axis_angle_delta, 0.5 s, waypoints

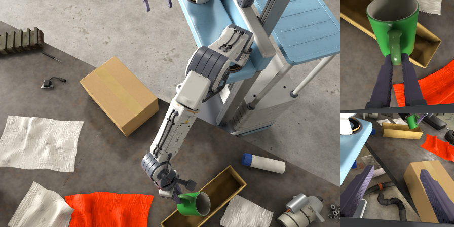R 496 -60 363, 0 89 -45, 98 8 16, 80. L 624 624 181, -18 37 -91, 51 83 24, 14. Camera 661 649 1066, -10 -35 -93, -96 29 0

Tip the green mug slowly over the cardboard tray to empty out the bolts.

right position: 0.0 0.0 0.0
left position: 1.2 2.0 1.4; rotation: -0.41 -0.64 0.65 23.6; gripper: 0.0
